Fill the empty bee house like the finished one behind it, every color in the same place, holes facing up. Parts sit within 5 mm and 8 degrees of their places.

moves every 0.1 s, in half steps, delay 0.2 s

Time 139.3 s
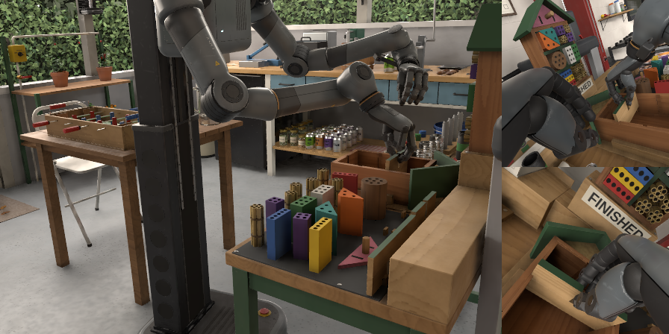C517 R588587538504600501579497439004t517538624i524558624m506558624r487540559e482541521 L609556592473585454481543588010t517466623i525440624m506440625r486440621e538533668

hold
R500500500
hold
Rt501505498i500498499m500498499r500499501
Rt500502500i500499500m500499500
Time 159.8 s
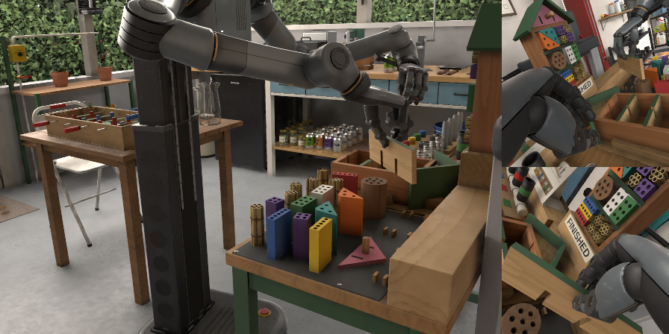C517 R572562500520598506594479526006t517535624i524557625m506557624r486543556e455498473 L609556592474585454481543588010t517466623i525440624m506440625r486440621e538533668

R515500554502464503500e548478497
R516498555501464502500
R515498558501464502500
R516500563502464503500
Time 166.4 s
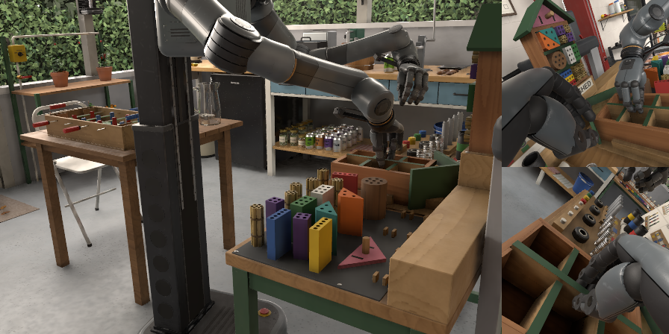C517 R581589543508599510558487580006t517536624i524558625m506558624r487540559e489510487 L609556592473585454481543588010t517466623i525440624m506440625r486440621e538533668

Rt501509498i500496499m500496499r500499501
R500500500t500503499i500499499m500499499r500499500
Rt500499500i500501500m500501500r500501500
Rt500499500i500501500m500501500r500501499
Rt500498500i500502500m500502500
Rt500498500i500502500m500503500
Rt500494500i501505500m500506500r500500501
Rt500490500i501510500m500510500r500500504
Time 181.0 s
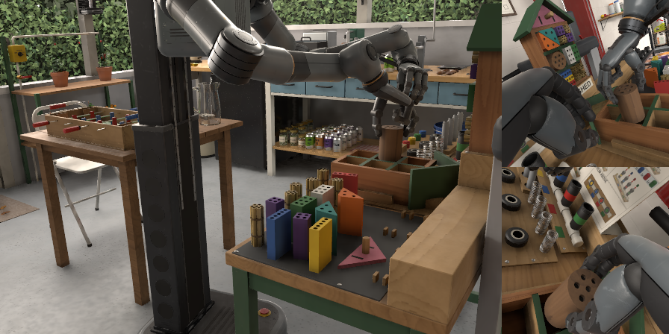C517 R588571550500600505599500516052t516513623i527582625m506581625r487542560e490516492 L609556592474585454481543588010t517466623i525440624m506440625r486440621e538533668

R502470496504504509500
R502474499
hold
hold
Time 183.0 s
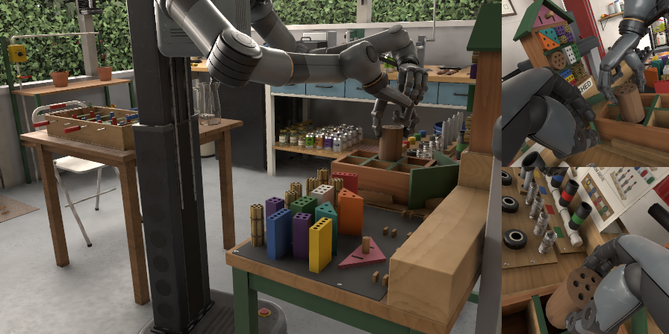C517 R588571550499600507599500513052t517513624i527582625m506581625r487542560e489517492 L609556592473585454481543588010t517466623i525440624m506440625r486440621e538533668

R499480496506498508500
R500488497505498506500
R500494500
hold
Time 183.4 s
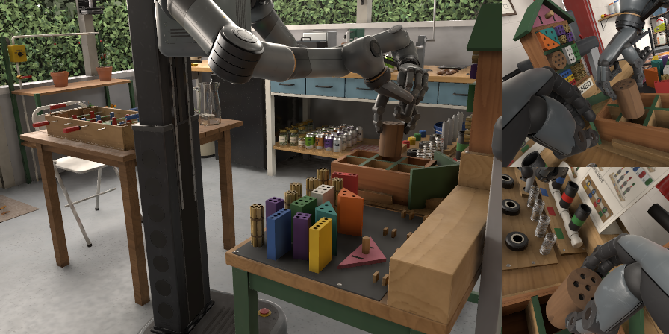C517 R588567549495599510599503515052t516513624i527582625m506581625r487542560e491514491 L609556592473585454481543588010t517466623i525440624m506440625r486440621e538533668

hold
R497506500500502500500
R498514501502504499500
R498516501
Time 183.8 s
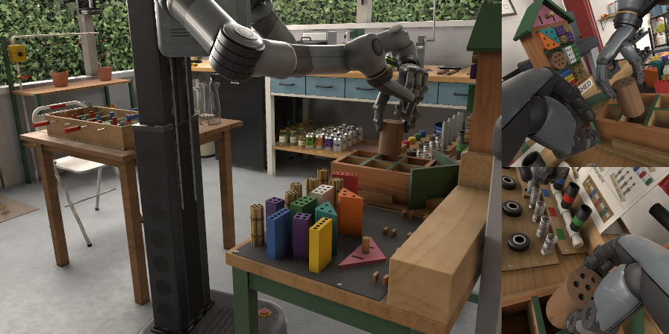C517 R588567549495599510599504515052t516513624i527582625m506581625r487542560e490514491 L609556592473585454481543588010t517466623i525440624m506440625r486440621e538533668

R500512500e500500500
hold
R503502500499500498500
R497508500499500496500
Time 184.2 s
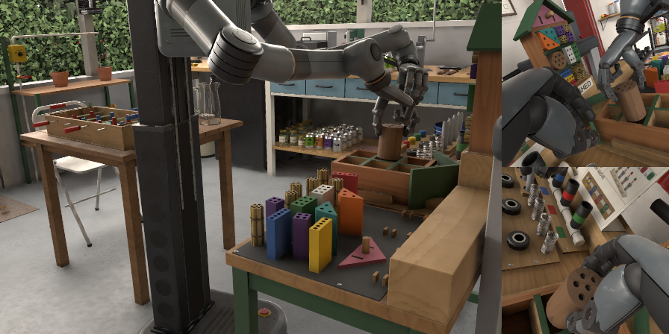C517 R588570550495599511599503513052t516513624i527582625m506581625r487542560e490515491 L609556592473585454481543588010t517466623i525440624m506440625r486440621e538533668

R493512500501500492500
hold
R497500500500500497500
hold
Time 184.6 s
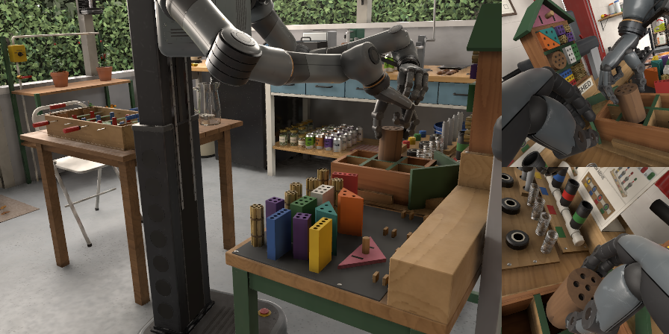C517 R587572550499599511599499513052t516513624i527582625m506581625r487542560e488517491 L609556592473585454481543588010t517466623i525440624m506440625r486440621e538533668

R500500500
R500502500
R497516500500500497500t502505500
R494534499501500494500
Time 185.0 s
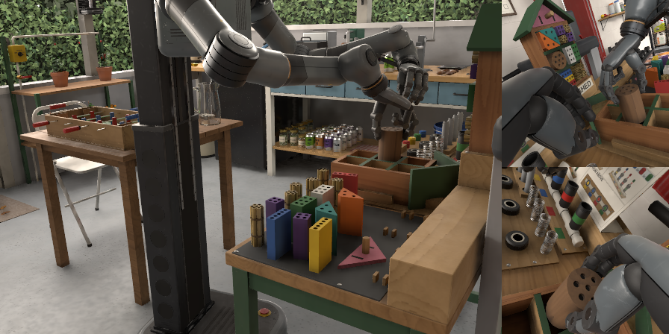C517 R587572550500599511599499513052t516513624i527582625m506581625r487542560e488517491 L609556592473585454481543588010t517466623i525440624m506440625r486440621e538533668

R496546501
R500546500
R500538500
R500524500
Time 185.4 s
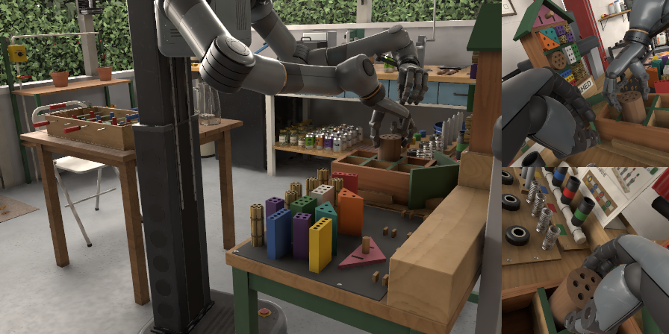C517 R587581549502599512599497513052t517513624i527582625m506581625r487542560e485521494 L609556592473585454481543588010t517466623i525440624m506440625r486440621e538533668

R498512501t499505500
hold
hold
hold
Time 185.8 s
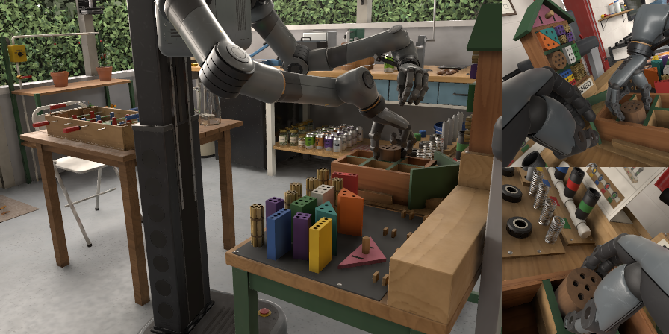C517 R587584550502599512599496513052t517513624i527582625m506581625r487542560e485523495 L609556592473585454481543588010t517466623i525440624m506440625r486440621e538533668

Rt500504500
Rt500501500i500499500m500499500
Rt500499500i500501500m500501500
Rt500499500i500502500m500502500
Rt500498500i500502500m500502500
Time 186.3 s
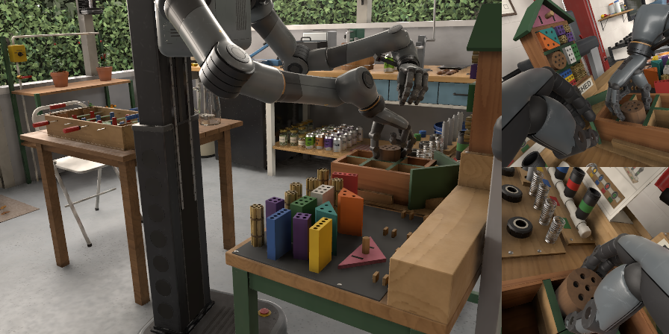C517 R587584550502599512599497513053t516513624i527583625m506582625r487542560e485523495 L609556592473585454481543588010t517466623i525440624m506440625r486440621e538533668

Rt500497500i500503500m500503500
Rt500496500m500503500
Rt500496500i500501500
Rt500496500
R500498500
R499492498
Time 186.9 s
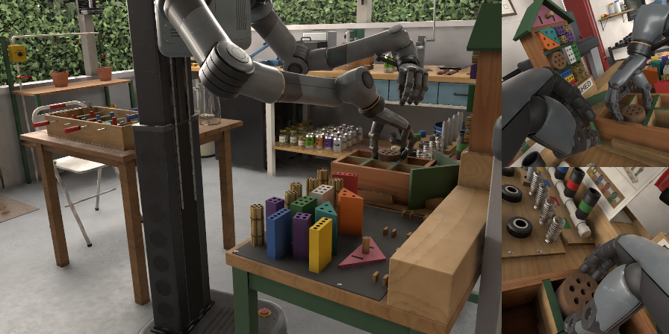C517 R587584550502599512599497513061t516508624i527586625m506586625r487542560e485523495 L609556592473585454481543588010t517466623i525440624m506440625r486440621e538533668

R496470495r500500501
R489450488500504500500t501500500r500499504
R464456464498514501500r500499505e465482466
R437476442497524502500r500499504e439488461
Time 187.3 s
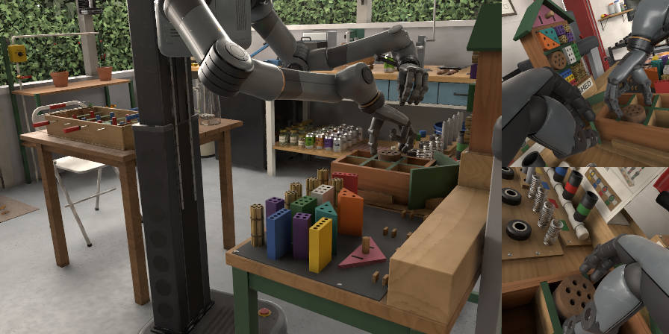C517 R586578548502599512599496512063t516507624i527586625m506586625r487542561e484521492 L609556592473584454481543588010t517466623i525440624m506440625r486440621e538533668

R426492430495530504500r500499503
R425498428495532504500
R429502430494534505500
R432502434494536505500
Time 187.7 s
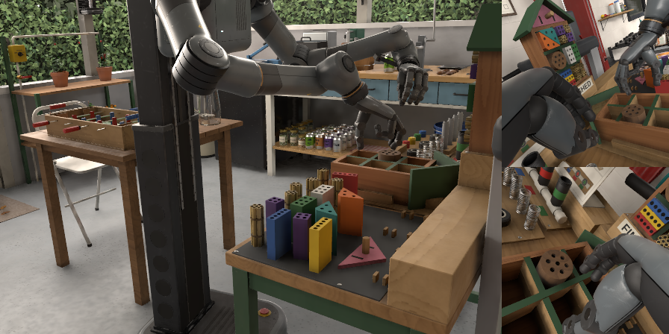C517 R571575534503600508600498491063t517507624i527586625m506586625r487540566e469519485 L609556592473584454481543588010t517466623i525440624m506440625r486440621e538533668

R432502434492536503500e434486484 L501500502
R428502432492534503500
R428504429494530502500
R430512432494526502500
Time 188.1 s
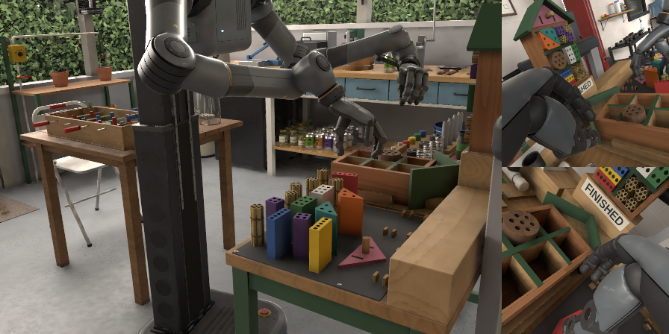C517 R556575519502600502594499465063t517507624i527586625m506586625r487540566e454517481 L609556592473584454481543588010t517466623i525440624m506440625r486440621e538533668

R451530454497518502500
R475542476498508501500
R492532493498502501500
hold
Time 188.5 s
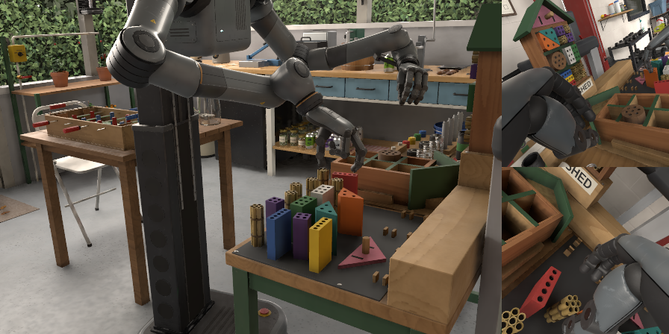C517 R545582508501600500588499453063t517507624i527586625m506586625r487540566e443515480 L609556592473585454481543588010t517466623i525440624m506440625r486440621e538533668

hold
hold
hold
R499500498
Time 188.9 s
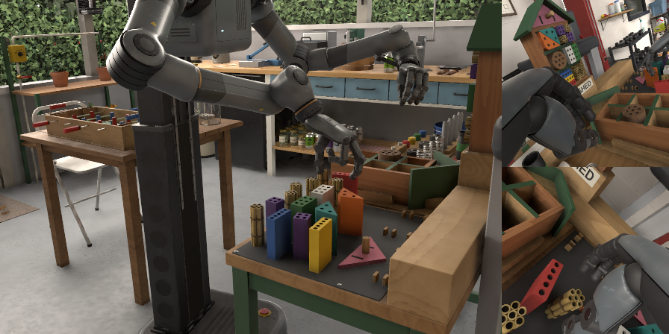C517 R545582508501600499588499453063t517507624i527586625m506586625r487540566e443515481 L609556592473585454481543588010t517466623i525440624m506440625r486440621e538533668

R500504500t500504500i500496500m500494500
R500508500t500509500i499491500m500489500
R500510500t500510500i499490500m500488500
R499510498t500509500i499489500m500494500e503498498
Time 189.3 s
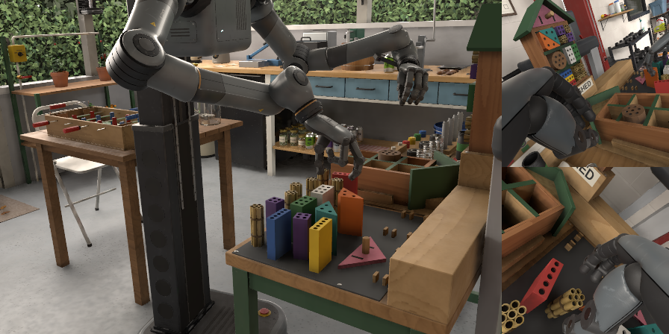C517 R545584508501600499588499453050t517513624i527580625m506578625r487540566e443516481 L609556592473585454481543588010t517466623i525440624m506440625r486440621e538533668

R499512498t500508500i499494500m500495500
R500512500500498500500t500503500i500496500
R500512500t500500499m500499499
R500512500t500504499i500497499m500497499r500500499
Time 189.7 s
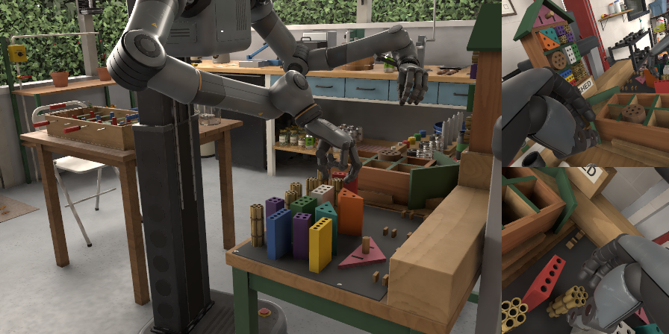C517 R545586508501600499588499453035t517521624i526572625m506572625r487540566e443516481 L609556592473585454481543588010t517466623i525440624m506440625r486440621e538533668

R500512500t500502500i500500499m500499500r500500501
R500512500r500500501
R500508500m500501500
hold
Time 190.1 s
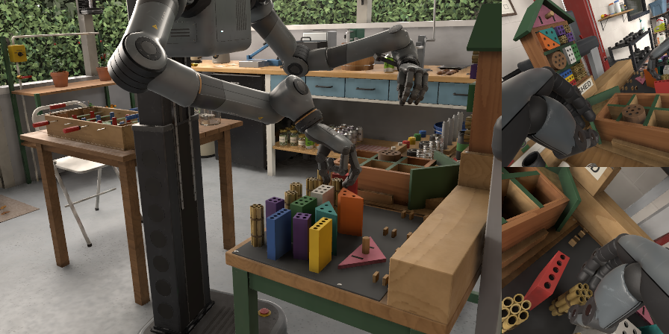C517 R545588508501600499589499454032t517522624i526571624m506570625r487540567e443517482 L609556592473585454481543588010t517466623i525440624m506440625r486440621e538533668

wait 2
Rt500506500i500497501m500496501
hold
Rt500506500i500495500m500495500
Rt500505500i499493500m500494500
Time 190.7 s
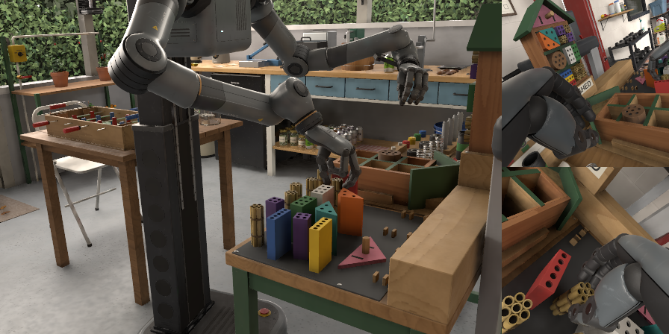C517 R545589508501600499589499454025t517527624i525569625m506568625r487540567e443517482 L609556592473585454481543588010t517466623i525440624m506440625r486440621e538533668

Rt500500499i500498500m500494500
Rt500504499i500498499m500499499r500500499
Rt500506499r500500497
hold
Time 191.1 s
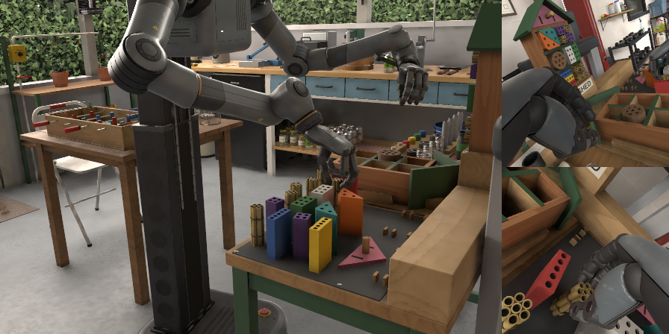C517 R545589508501600499589499454023t517527624i525566625m506565625r487540566e443517482 L609556592473585454481543588010t517466623i525440624m506440625r486440621e538533668

Rr500500497
Rm500498500
R498492501
R498476501t501504499m500497499r500501498
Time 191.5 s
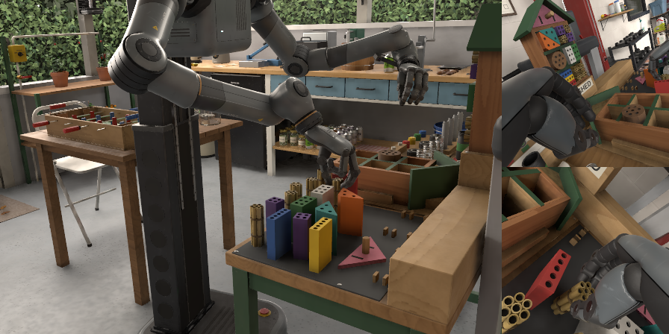C517 R545589508501600499589499454022t517528624i525567625m506566625r487540563e443517482 L609556592473585454481543588010t517466623i525440624m506440625r486440621e538533668

R500450500
R502424499500496500500
R502412506500490500500e501452474
R506412518500484500500e508450474
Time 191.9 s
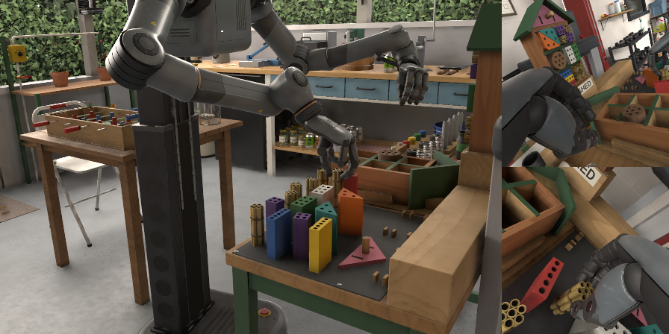C517 R545578508501600499589499455022t517528624i525567625m506566625r487541561e443513479 L609556592473585454481543588010t517466623i525440624m506440625r486440621e538533668

R514428539500480500500
R522456568501478502500
R529480588501476502500 L500500500
R531494594500476500500 L501500502
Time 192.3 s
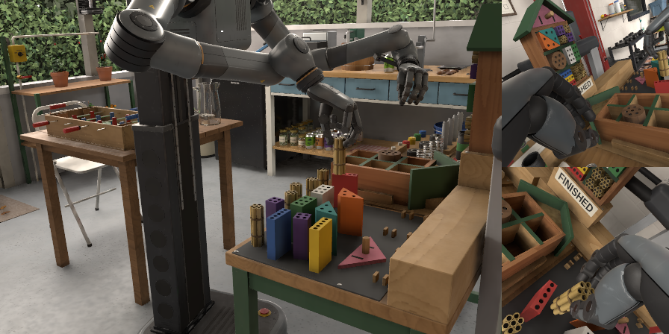C517 R548564517501600500595499468022t517528624i525567625m506566625r487541561e447508476 L609556592474585454481543588010t517466623i525440624m506440625r486440621e538534668

R531500594500478500500
R530500592500480500500e569536526 L500500500
R526504580500486500500e559530526 L499500498
R520514557500492500500e542528526
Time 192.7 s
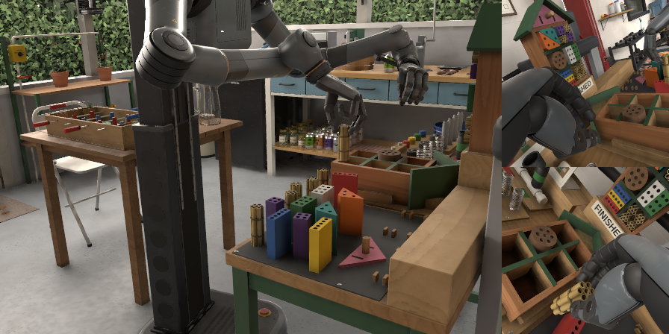C517 R555563539501600500599499485022t517528624i525567625m506566625r487541561e461517481 L609556592474585454481543588010t517466623i525440624m506440625r486440621e538534668

R510516535e523520518
R503510515
hold
R499500498502500499500
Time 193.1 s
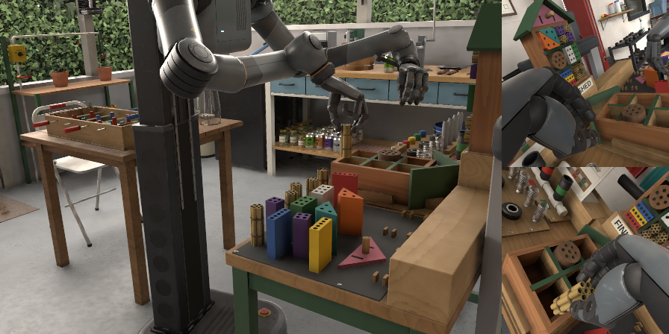C517 R557566546501600499599499488022t517528624i525567625m506566625r487541561e467521485 L609556592473584454481543588010t517466623i525440624m506440625r486440621e538534668

hold
R500498500
hold
R500500500
R500508500
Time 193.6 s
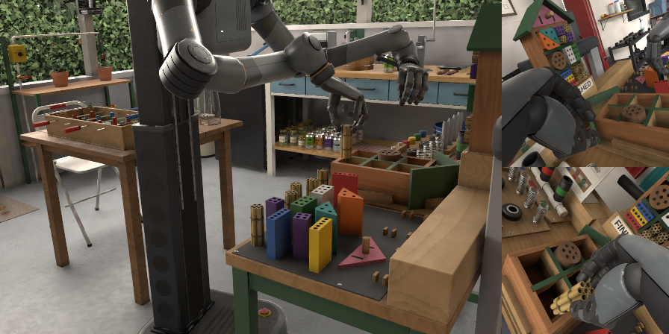C517 R557565546501600500599499488022t517528624i525567625m506566625r487541561e467521485 L609556592473585454481543588010t517466623i525440624m506440625r486440621e538534668

R499514498
R499514498
R498512501
R500512503
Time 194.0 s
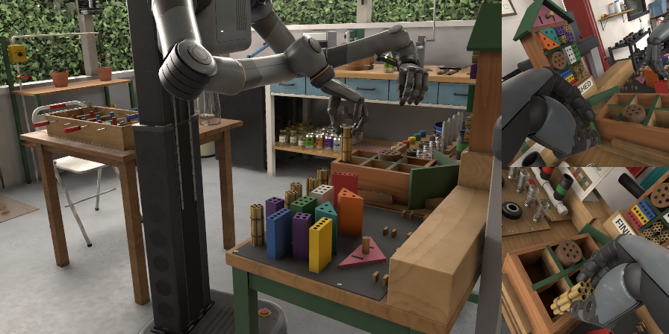C517 R557568546501600500599499488022t517528624i525567625m506566625r487541561e466522486 L609556592473585454481543588010t517466623i525440624m506440625r486440621e538534668

R500516500
R499528498
R497542500
R497552500
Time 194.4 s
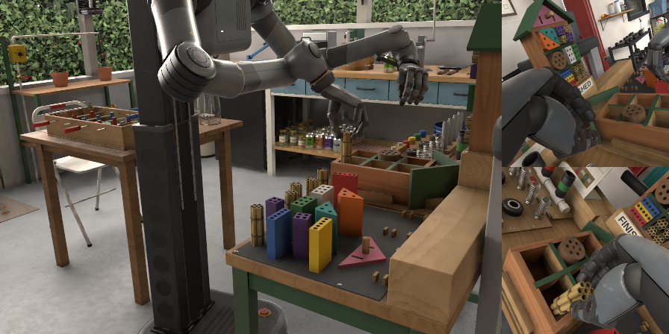C517 R557573546501600500599499488022t517528624i525567625m506566625r487541561e466523487 L609556592473585454481543588010t517466623i525440624m506440625r486440621e538534668

R497556500e495512511
R498546501
R500528500500500500500
R500514500
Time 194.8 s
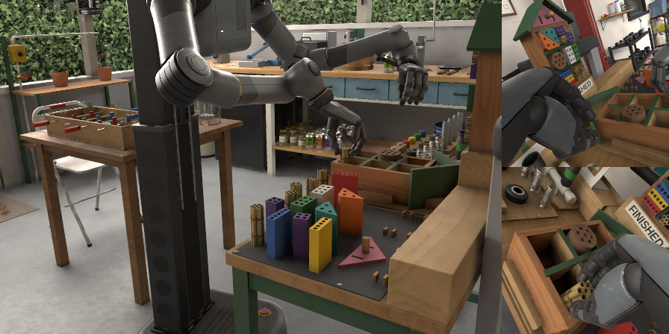C517 R557584546501600500599499488022t517528624i525567625m506566625r487541561e464526489 L609556592474585454481543588010t517466623i525440624m506440625r486440621e538533668

hold
hold
R500500500500510500500
R500500500500516500500
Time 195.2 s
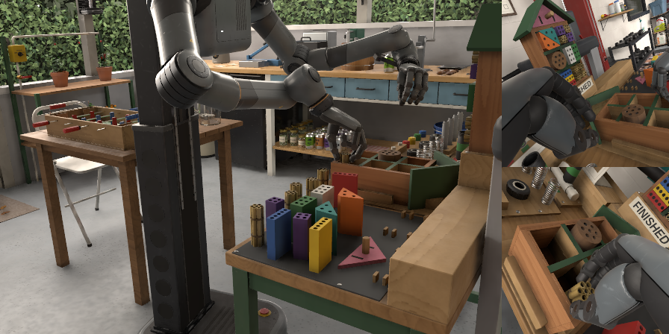C517 R557585546501600500599499487022t517528624i525567625m506566625r487541561e464526489 L609556592473585454481543588010t517466623i525440624m506440625r486440621e538533668

R501500502500512500500
hold
R500500500
hold
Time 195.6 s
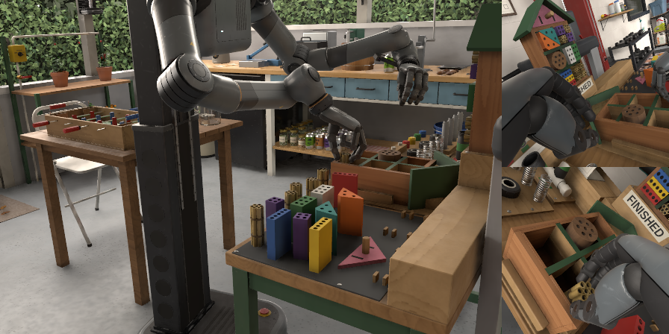C517 R557585546500600500598500479022t517528624i525567625m506566625r487541561e464528491 L609556592473585454481543588010t517466623i525440624m506440625r486440621e538533668

Rt500503499m500499500
Rt500501500i500499500
Rt500499500i500501500m500501500
Rt500499500i500502500m500501500
Rt500498500i500502500m500502500
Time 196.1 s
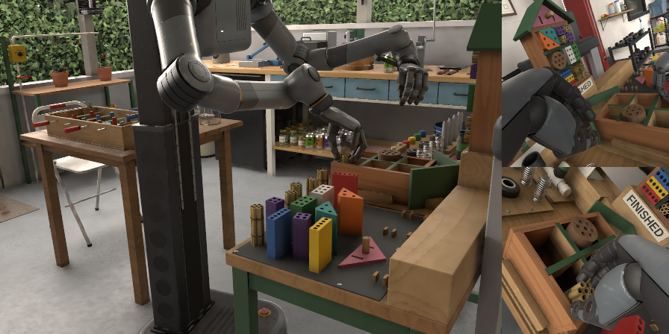C517 R557585546501600500598500479023t517527624i525567625m506566625r487541561e464528491 L609556592473585454481543588010t517466623i525440624m506440625r486440621e538533668

Rt500497500i500503500m500503500
Rt500495500i500503500m500504500
Rt500495500i500501500
Rt500496500
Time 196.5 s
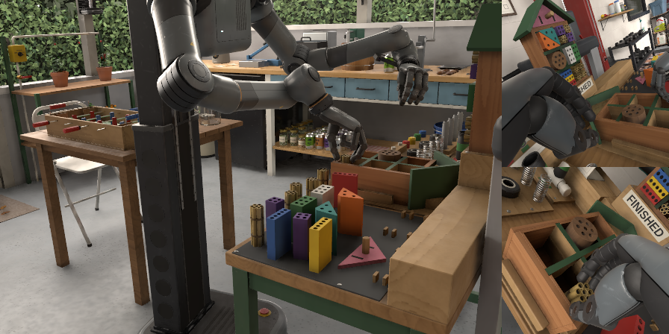C517 R557585546501600500598499479030t517524624i526571625m506570625r487541561e464528491 L609556592473585454481543588010t517466623i525440624m506440625r486440621e538533668

Rt500498500r500500501
Rt500501500r500499503
R500498500r500499504
R500492500
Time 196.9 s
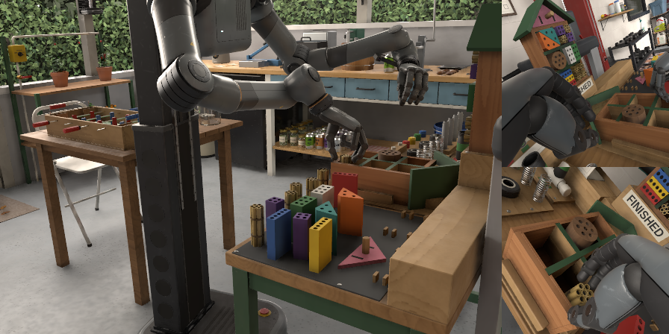C517 R557585546501600500598499479034t517521624i526571625m506571625r487541563e464528491 L609556592473585454481543588010t517466623i525440624m506440625r486440621e538533668

R498470497500498500500r500500502
R493452490500496500500
R474458467500490500500r500500501
R453476440500484500500e441440447
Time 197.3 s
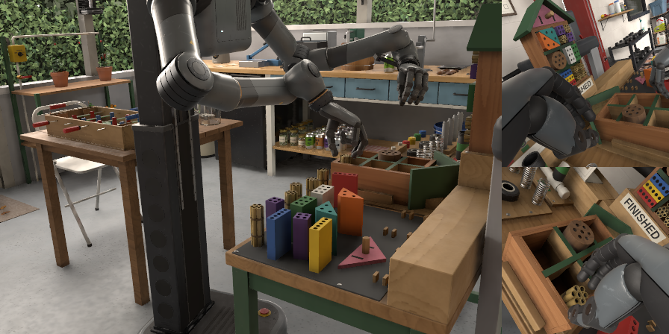C517 R556577544501600500598499482032t517522624i526571625m506571625r487540566e464526489 L609556592473584454481543588010t517466623i525440624m506440625r486440621e538533668

R443488425500480500500e426422443
R438496422500478500500e420414452
R440500422500476500500e424408461
R442502424500476500500e432404471
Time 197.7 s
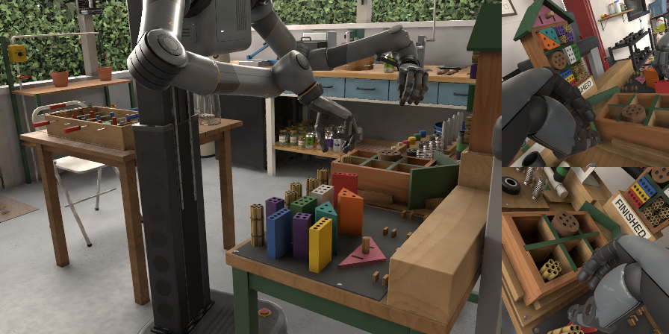C517 R543575528501600500600499497032t517522624i526571625m506571625r487540566e449511478 L609556592473585454481543588010t517466623i525440624m506440625r486440621e538533668

R444506427500478500500e441408481
R448516432500482500500e456422490 L500500503
R466530453500488500500e474466499
R483540477
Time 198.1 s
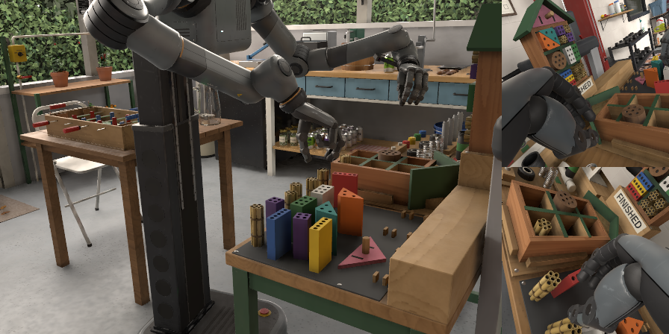C517 R532578512501600499599499513032t517522624i526571625m506571625r487540566e436491473 L609556592473584454481543588010t517466623i525440624m506440625r486440621e538533668

R495528494
hold
hold
hold
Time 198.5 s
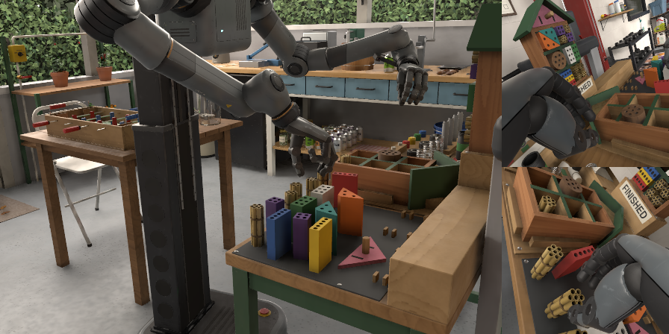C517 R531582511501600500599499514032t517522624i526571625m506571625r487540566e434493474 L609556592473585454481543588010t517466623i525440624m506440625r486440621e538533668

R500514500 L499498498
R500528500
R500530500500502500500
R500524500
